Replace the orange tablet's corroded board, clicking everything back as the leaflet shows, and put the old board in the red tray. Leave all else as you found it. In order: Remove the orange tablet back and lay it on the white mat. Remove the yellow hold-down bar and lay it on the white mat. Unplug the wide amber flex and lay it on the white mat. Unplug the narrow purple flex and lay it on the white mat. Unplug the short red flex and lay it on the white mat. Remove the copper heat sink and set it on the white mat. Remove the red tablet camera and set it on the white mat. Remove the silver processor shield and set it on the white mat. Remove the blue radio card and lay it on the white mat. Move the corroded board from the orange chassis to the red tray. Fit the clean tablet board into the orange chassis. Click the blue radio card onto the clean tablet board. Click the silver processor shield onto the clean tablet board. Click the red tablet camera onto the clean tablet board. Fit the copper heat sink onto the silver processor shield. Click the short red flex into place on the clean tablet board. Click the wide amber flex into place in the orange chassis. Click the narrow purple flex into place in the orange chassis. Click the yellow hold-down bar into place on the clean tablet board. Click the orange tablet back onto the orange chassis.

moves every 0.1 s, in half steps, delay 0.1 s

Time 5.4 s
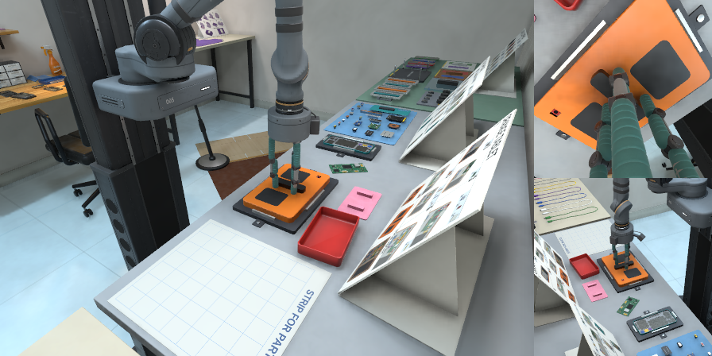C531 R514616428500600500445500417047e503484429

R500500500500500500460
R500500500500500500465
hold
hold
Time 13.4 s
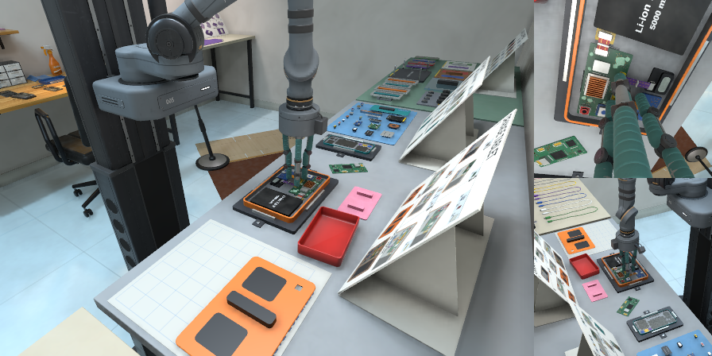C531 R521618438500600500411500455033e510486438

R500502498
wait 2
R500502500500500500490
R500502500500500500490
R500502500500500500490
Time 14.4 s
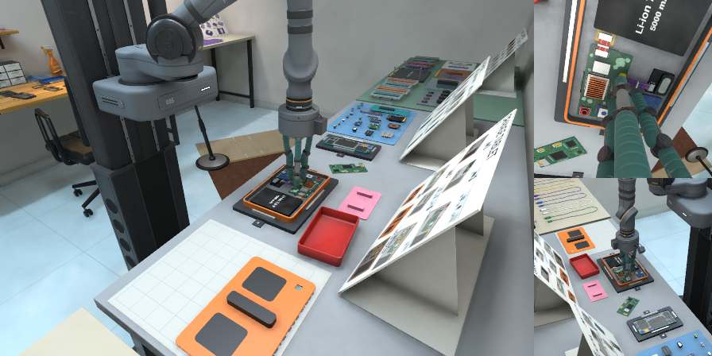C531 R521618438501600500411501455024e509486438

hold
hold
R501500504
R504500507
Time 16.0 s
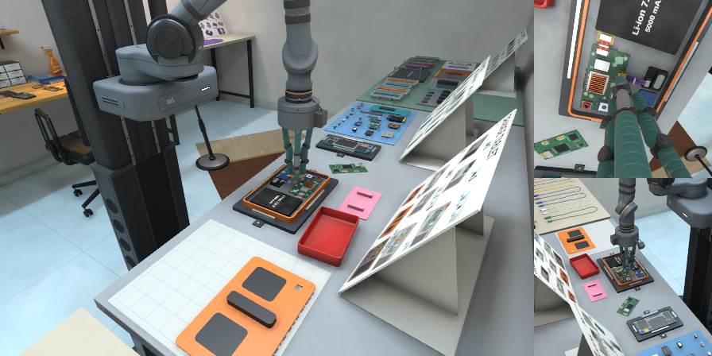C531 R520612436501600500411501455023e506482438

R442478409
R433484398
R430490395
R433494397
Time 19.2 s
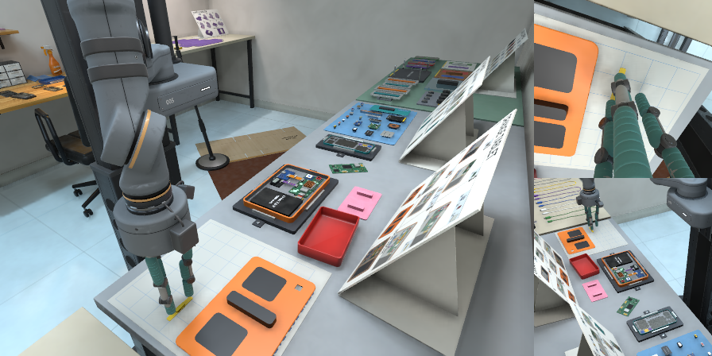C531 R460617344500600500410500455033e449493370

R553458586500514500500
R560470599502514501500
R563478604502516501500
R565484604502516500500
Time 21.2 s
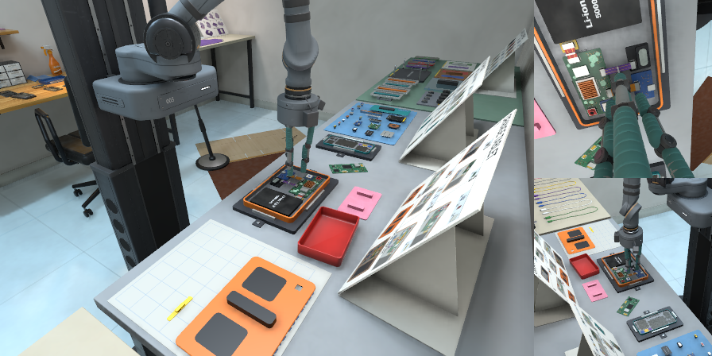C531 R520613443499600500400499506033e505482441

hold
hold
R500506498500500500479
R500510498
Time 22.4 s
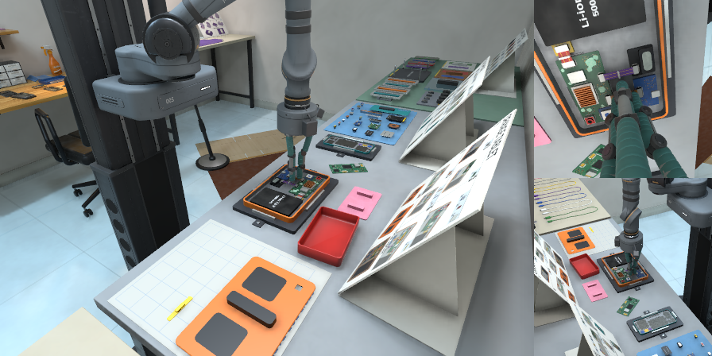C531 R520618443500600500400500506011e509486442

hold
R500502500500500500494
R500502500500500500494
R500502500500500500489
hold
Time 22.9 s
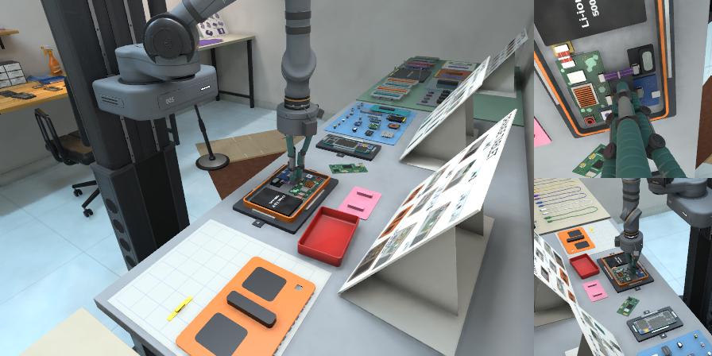C531 R520619443500600500400500506005e509487442

hold
hold
hold
hold
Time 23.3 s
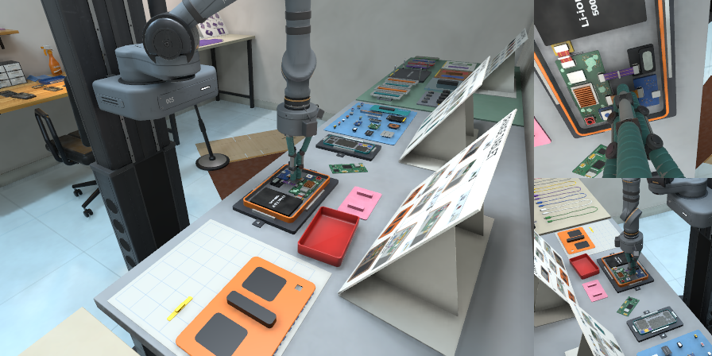C531 R520619443500600500400500506003e509487442

R500500500
R503500503
R503498505
R503494505
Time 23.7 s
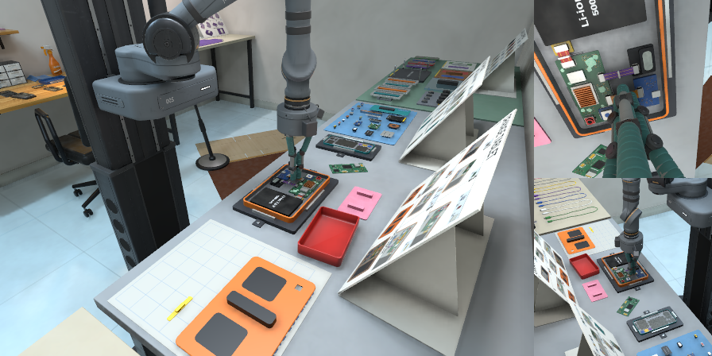C531 R520619443500600500400500506003e509487442

R503490503
R500488500
R500492498
hold
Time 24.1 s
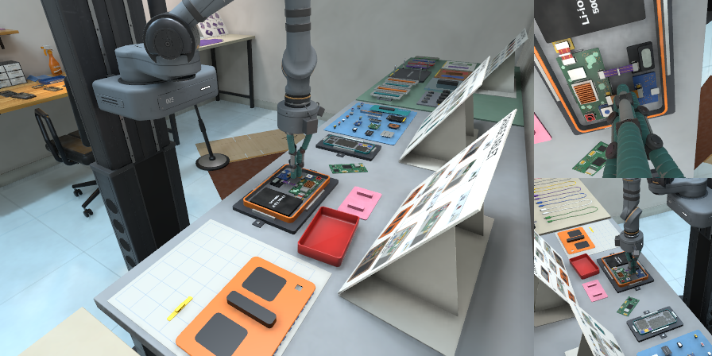C531 R520617443500600500400500506003e508485442

hold
hold
R497484497
R491470490
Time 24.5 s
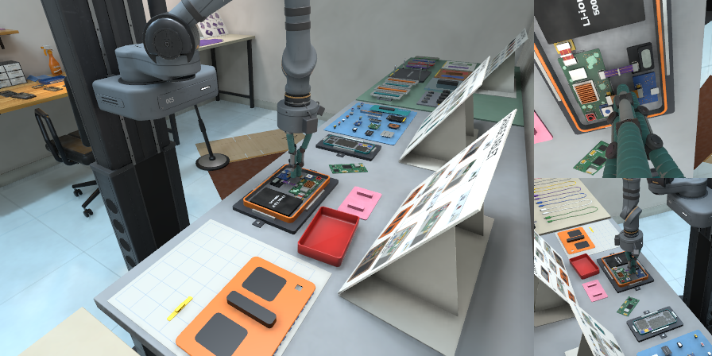C531 R520617443500600500400500506003e508485442

R471464464
R451468438
R435476416e432478428
R429482406e422488420
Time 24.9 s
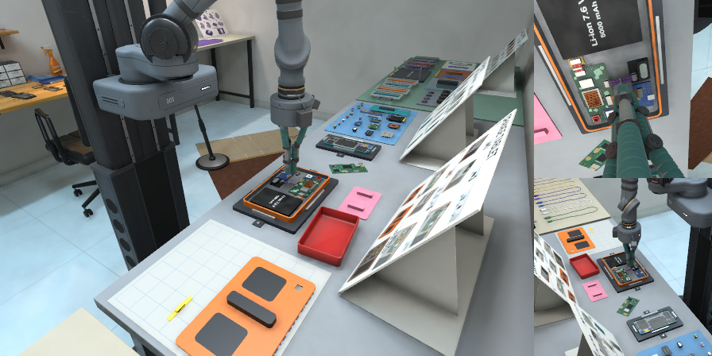C531 R515610435501600500400501506003e500479435

R424488403e417492419
R424492405e422494422
R424496405e427496425
R426498402e427498427
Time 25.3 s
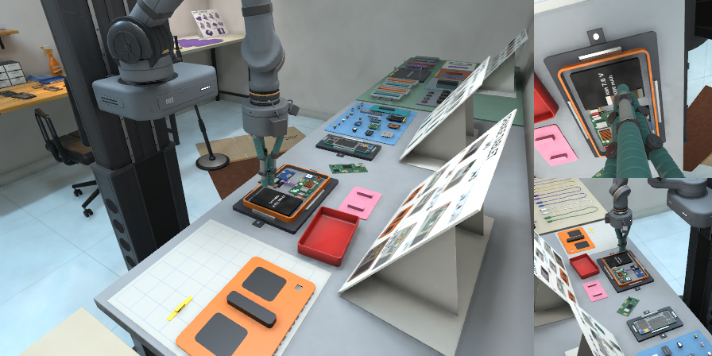C531 R499607415501600500400501506003e483476418

R424502401e429506426
R424502401
R425506400
R426510402
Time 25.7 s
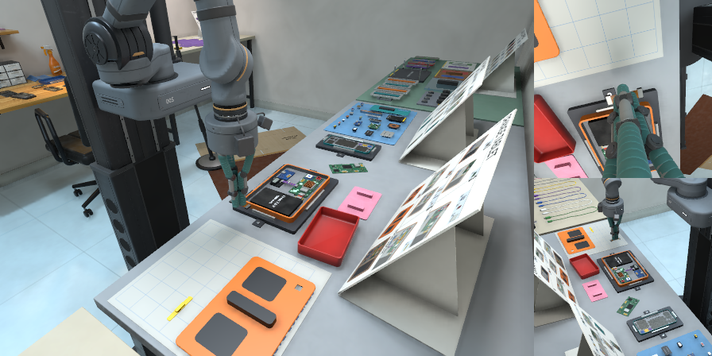C531 R483607394500600501400500506003e467477402

R426512402
R426516402
R424522405
R429530408
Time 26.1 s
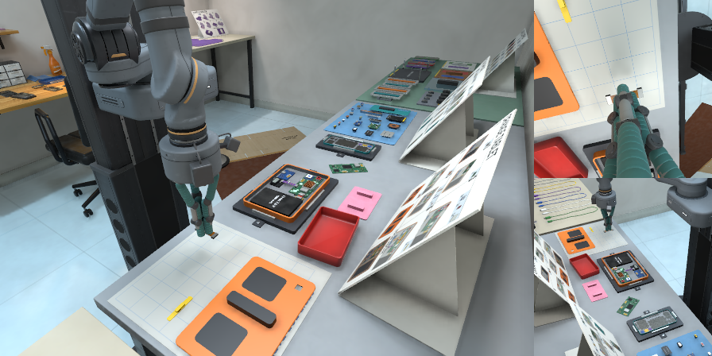C531 R467610373500600501400500506003e453480387

R441538421
R453542437
R473538463
R490530484
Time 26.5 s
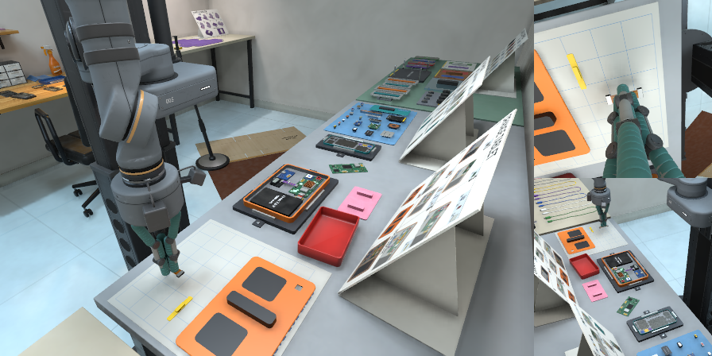C531 R453617356500600501400500506003e443489375

R499522496
R502514500
R502508501
hold
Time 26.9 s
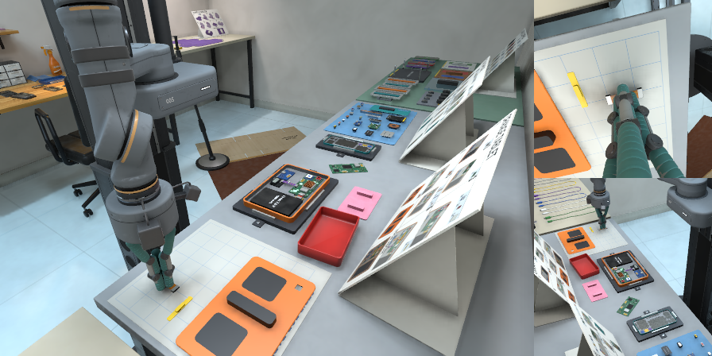C531 R452622354500600500400500506003e442493372

hold
R500500500500500500510
R500498500500500500506
hold
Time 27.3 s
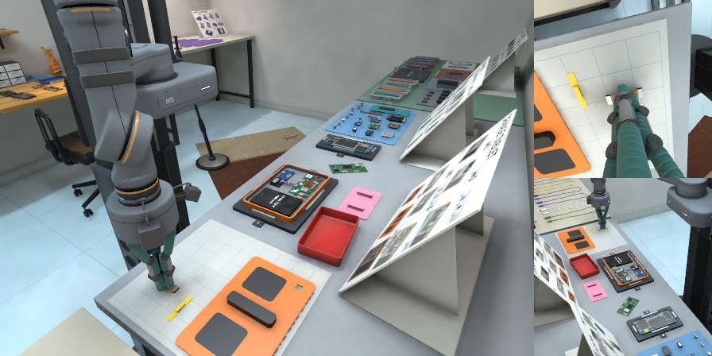C531 R452623354500600500400500506003e443493372

R500498502
hold
R502496500
R502482500
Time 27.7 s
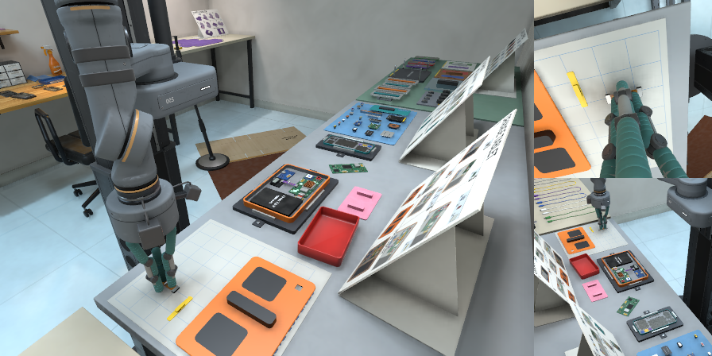C531 R452622354500600500400500506012e443493372

R505466505
R521454530
R544450556
R563458578
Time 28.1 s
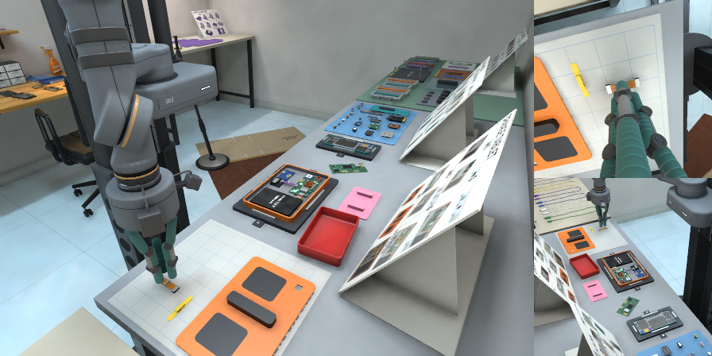C531 R454616356500600500400500506012e443487376

R570470590e552466564
R576478597
R576484597
R576490599
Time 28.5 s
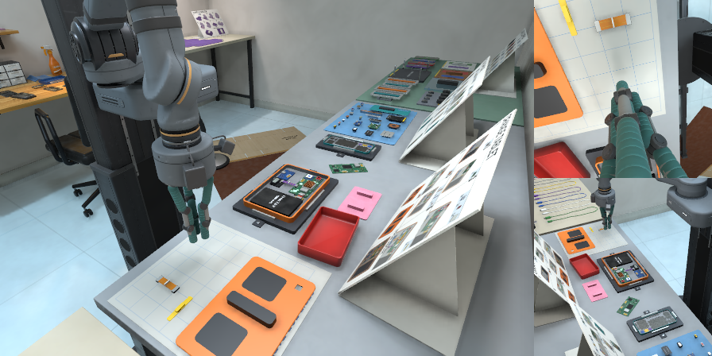C531 R468608375500600499400500506012e454479390

R579494601
R576496599
R576500599
R578504599
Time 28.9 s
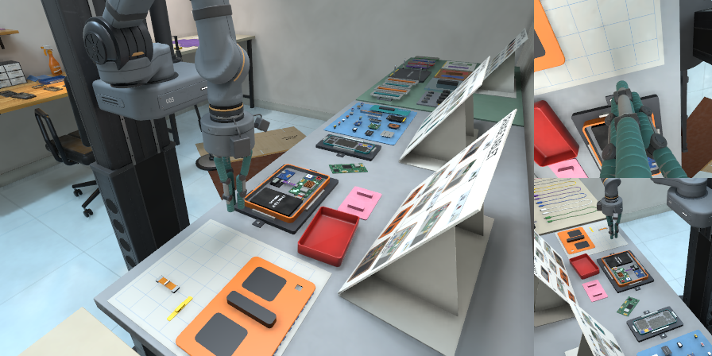C531 R485606396500600499400500506012e470476404

R578506599
R576510597
R574514598
R570520590e553524568
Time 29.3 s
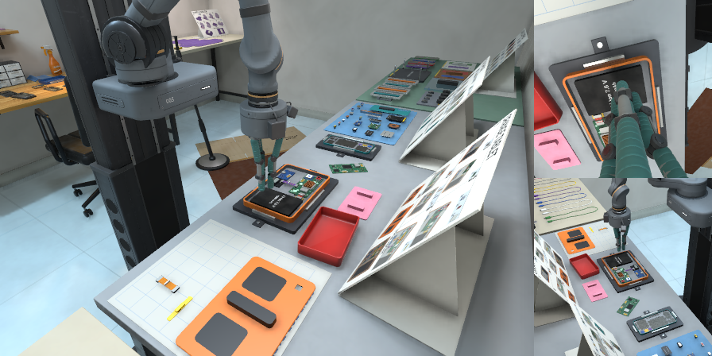C531 R501608417500600499400500506012e485477420

R561524576
R541528552
R523526529
R509516512
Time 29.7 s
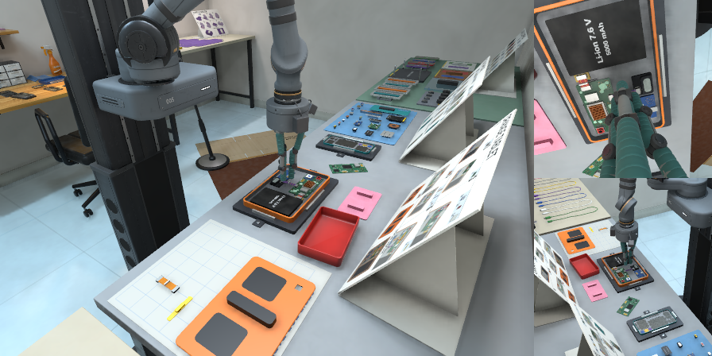C531 R514613434499600499400499506012e496483433

hold
hold
R500500498
R500502498
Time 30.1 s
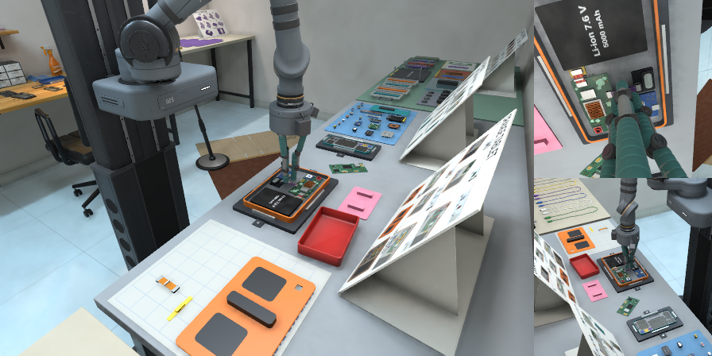C531 R515615435500600500400500506012e497485434

R500510498
R498516499
R500518500
R500514500
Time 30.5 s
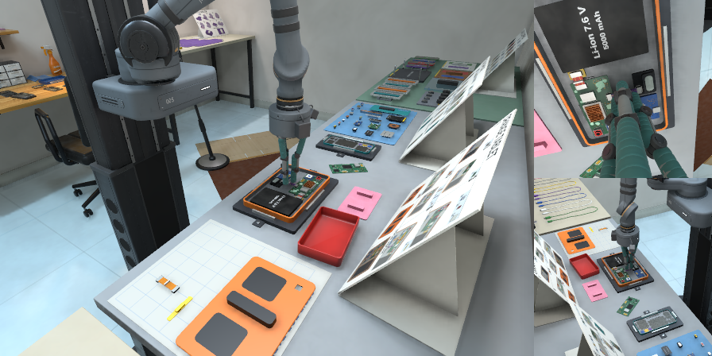C531 R515617435500600500400500506012e498486434

hold
R500502500
hold
hold
R500502500500500500494
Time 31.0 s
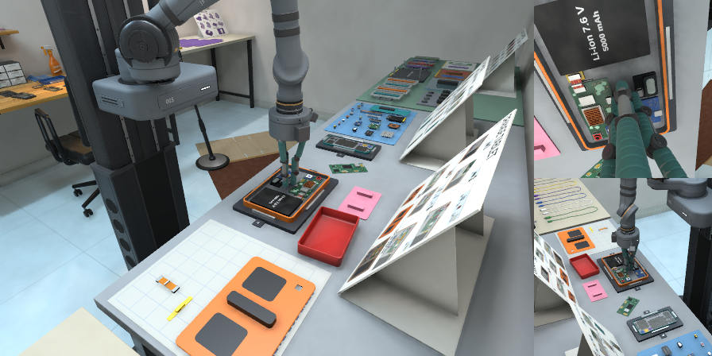C531 R515618435500600500400500506012e499488434

R500502500500500500494
R500502500500500500494
R500500500500500500494
hold
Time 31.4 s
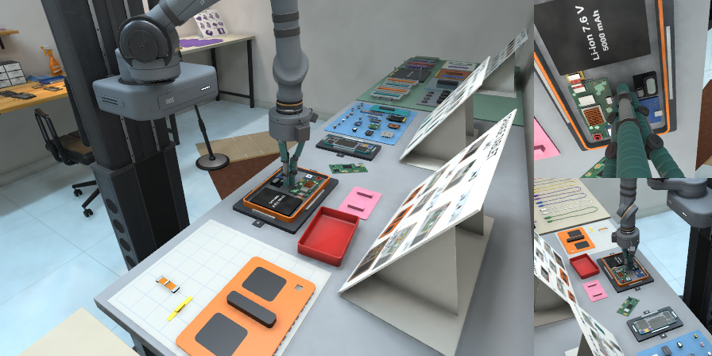C531 R515619435500600500400500506003e499488434

hold
hold
hold
R500500500
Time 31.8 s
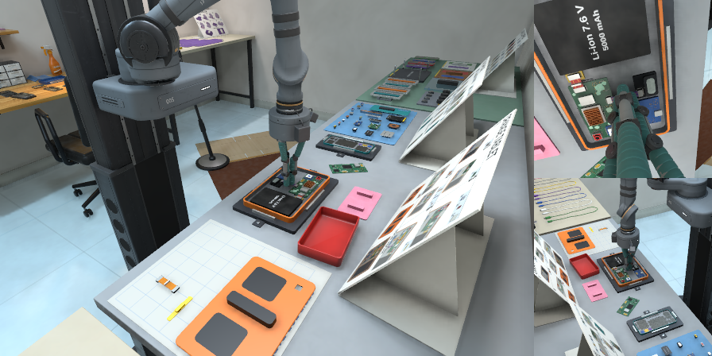C531 R515619435500600500400500506003e499488434

R503500503
R503498505
R503494505
R503490503
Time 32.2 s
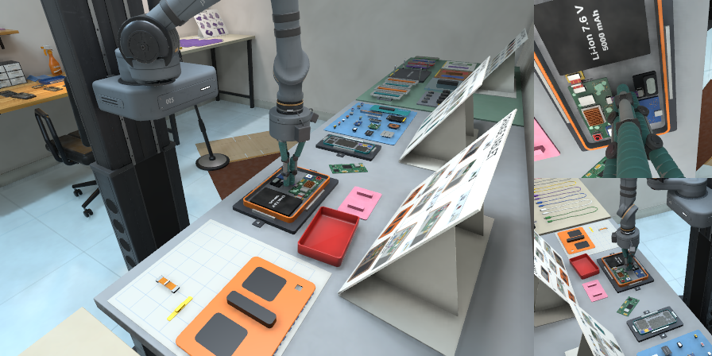C531 R515619435500600500400500506002e500488434

R500488500
R498492499
hold
R500500498
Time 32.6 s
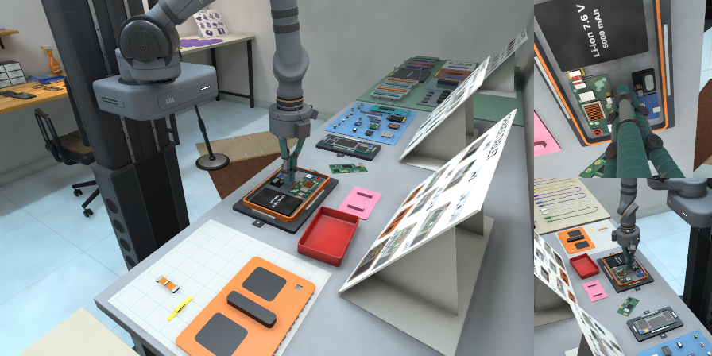C531 R515616435500600500400500506003e498486434

hold
hold
R497484497
R491468486
R471462455
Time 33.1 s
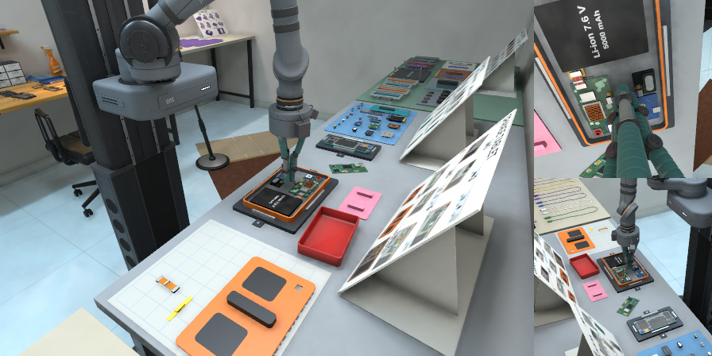C531 R515615435500600500400500506002e497485434

R454464425500500502500
R440474401
R431484391
R429492389
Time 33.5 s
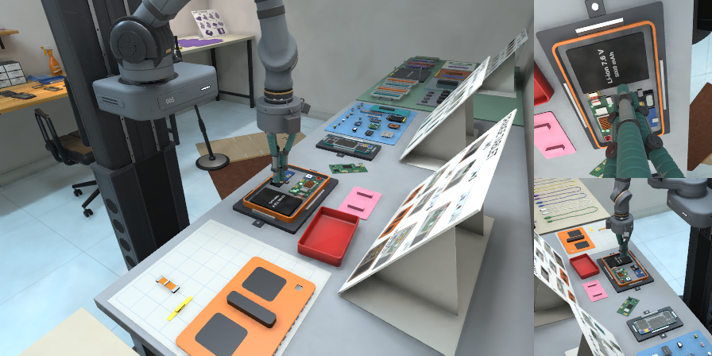C531 R506608421500600500400500506003e487478423

R431496389
R431500389
R431504387
R431508387
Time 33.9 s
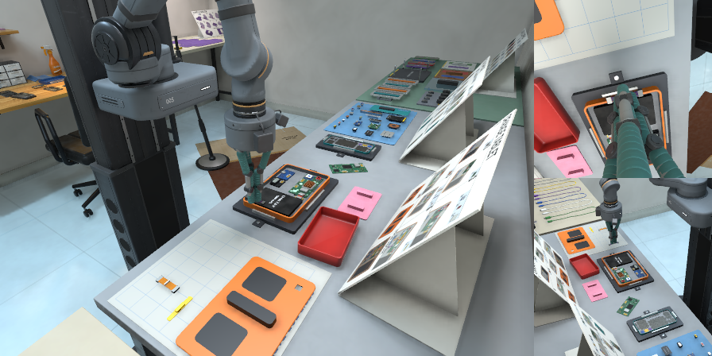C531 R491607397500600501400500506002e473477405

R431512389
R431520389
R434528392
R440540403
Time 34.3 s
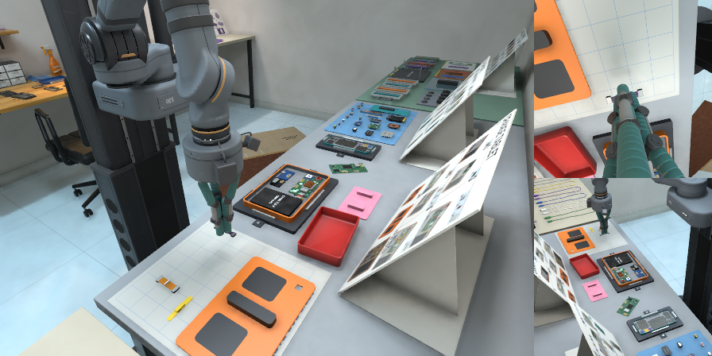C531 R476610373500600501400500506003e460481388

R453546421
R472544451
R489536480
R499526496
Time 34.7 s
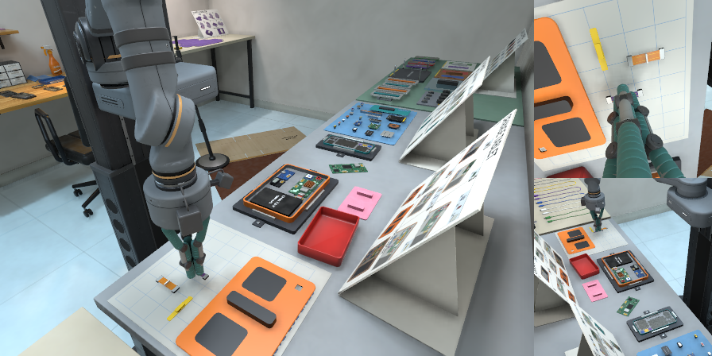C531 R466619356500600501400500506003e453491376

R502516500
R502508500
R502504500
hold
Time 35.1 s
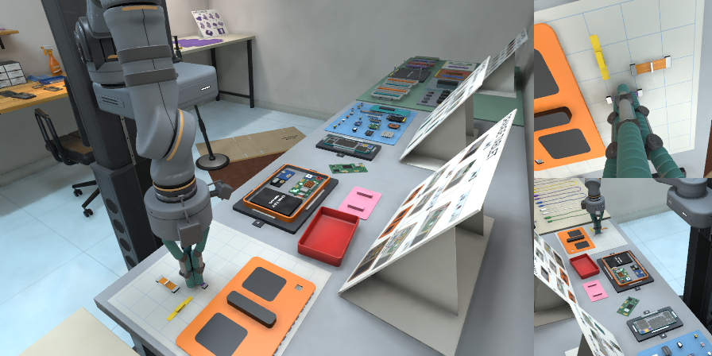C531 R466623355499600500400499506002e454494374

hold
R502500501500500500510
R502498501500500500504
hold
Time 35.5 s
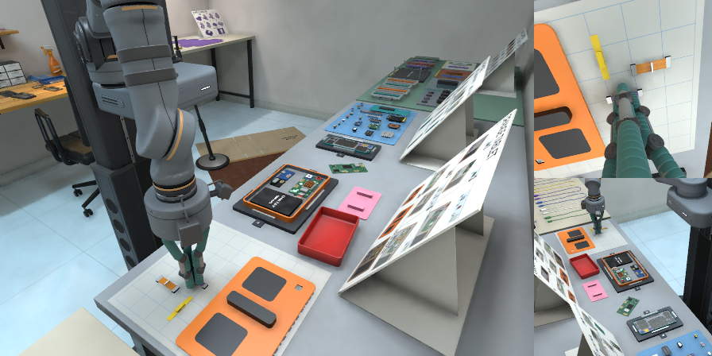C531 R466622355500600500400500506009e454494374

hold
R500498500
R500494500
R500482500
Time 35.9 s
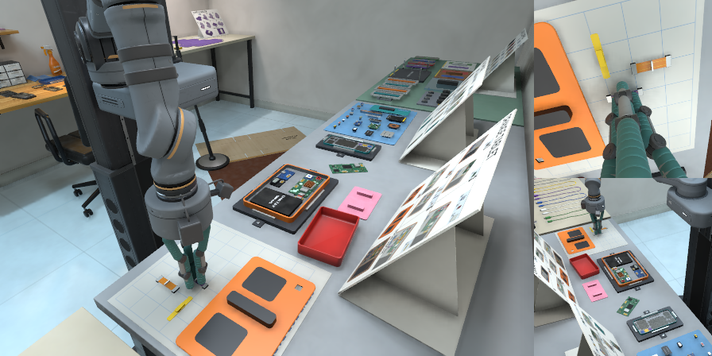C531 R466622355500600500400500506010e454494374

R505468505500498500500
R522454524500484500500e500464535
R542448550500466500500
R561454570500452500500
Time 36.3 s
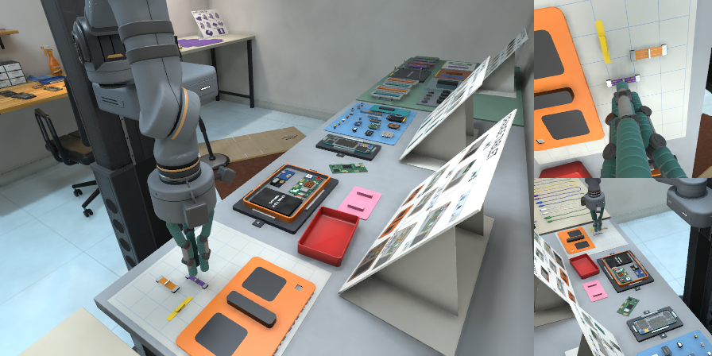C531 R469614358500600499400500498010e453488378

R575468585502442500500
R582480590502438501500
R580486590502436501500
R581490592502436500500
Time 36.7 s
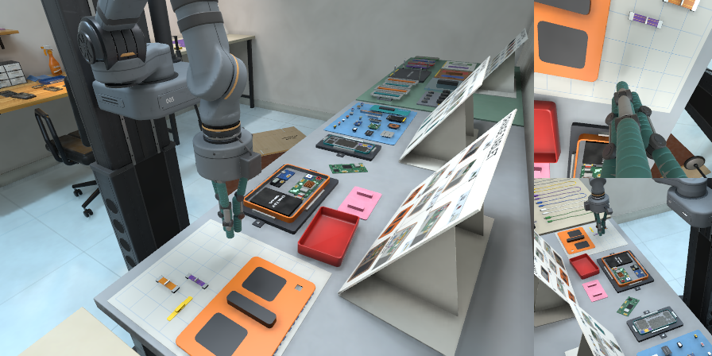C531 R485608377500600499410499456010e463481392

R581494592502436500500
R581500592502436500500
R583504592502436500500
R583510592502438500500
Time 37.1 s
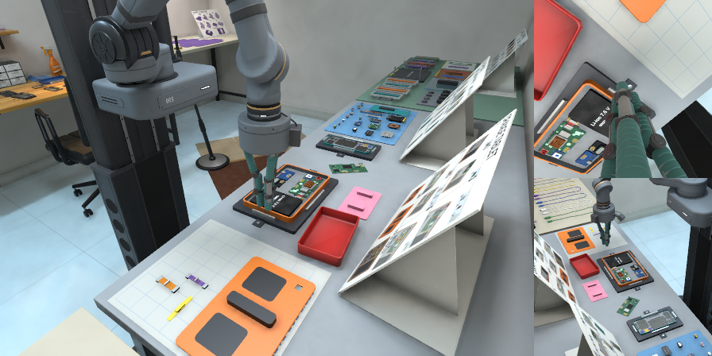C531 R502607396500600500441500419010e476480405

R581514590500438500500
R572520582500442500500
R564526571502450500500
R542528548502468500500
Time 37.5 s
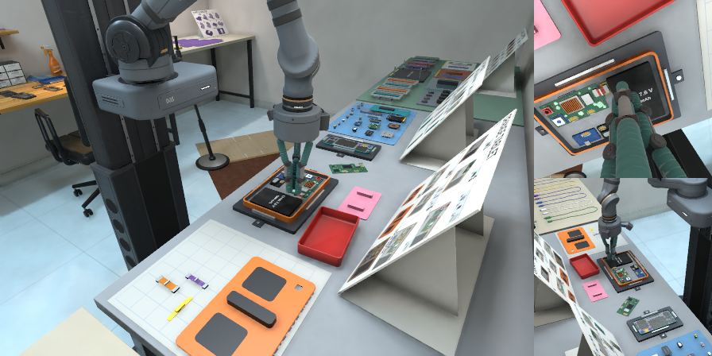C531 R519610415499600499482499402010e491483419

R522526524501484498500
R508516508501492498500
hold
R500500500
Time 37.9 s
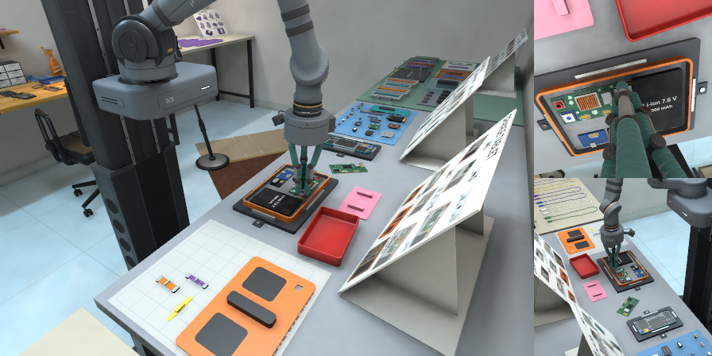C531 R523615420499600500495500400010e497488423

hold
R500502500
R500508498
R500516498
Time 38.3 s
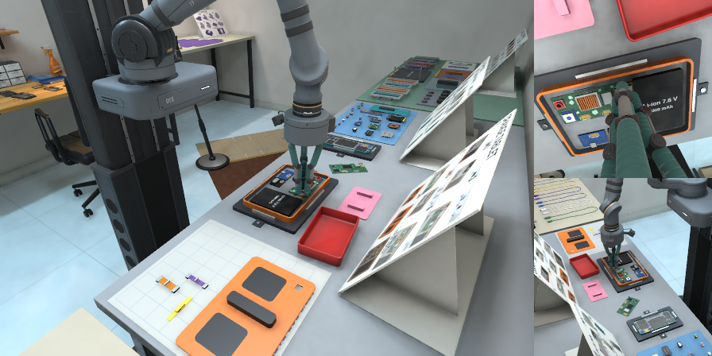C531 R523615420500600500494500400010e497488423

R500518498
R502514500
hold
hold
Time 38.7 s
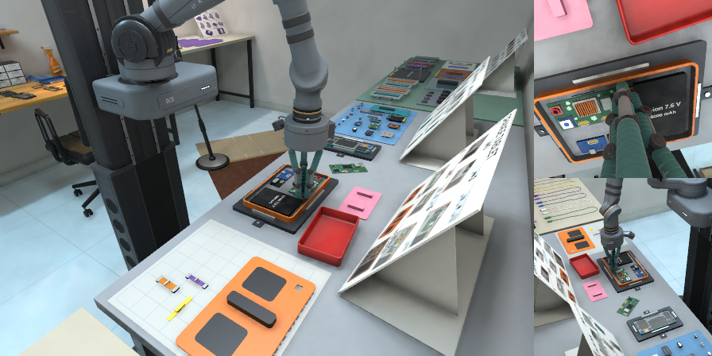C531 R523618420500600500494500400010e499491423

R498500500500500498490
hold
hold
hold
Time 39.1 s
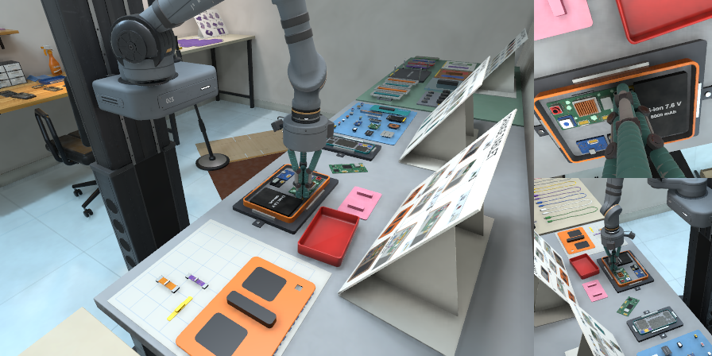C531 R523618420501600500494500400004e498491423

R502500500
hold
hold
R505500497
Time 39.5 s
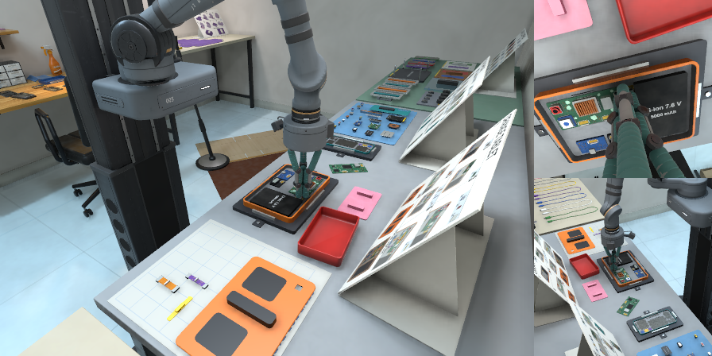C531 R523618420500600500494500400003e499491423

R507498496
R507496496
R507492496
R503488497
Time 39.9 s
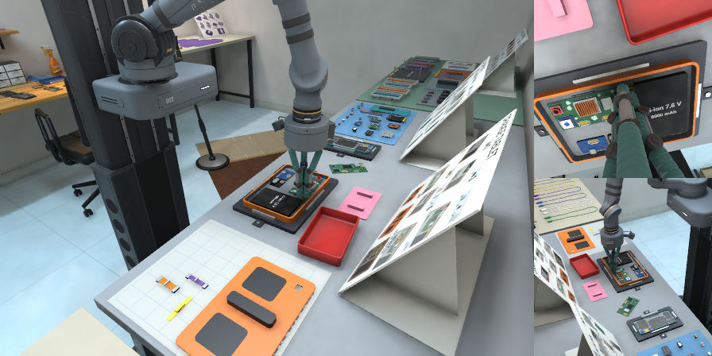C531 R523618420500600500494500400003e499491423

R502490500e486494501
hold
hold
R498500500
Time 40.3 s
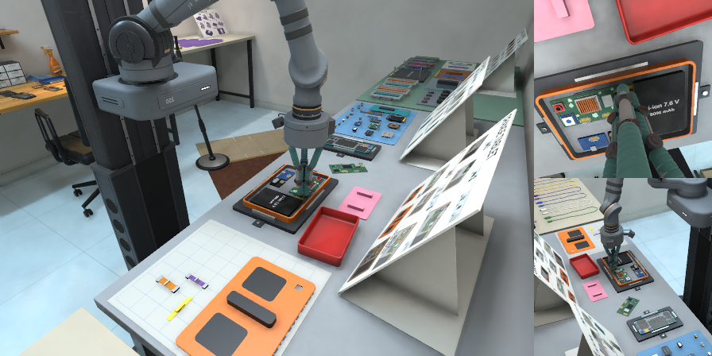C531 R524616420501600500494500400003e497490423

hold
R500498500
R498484499
R491470490
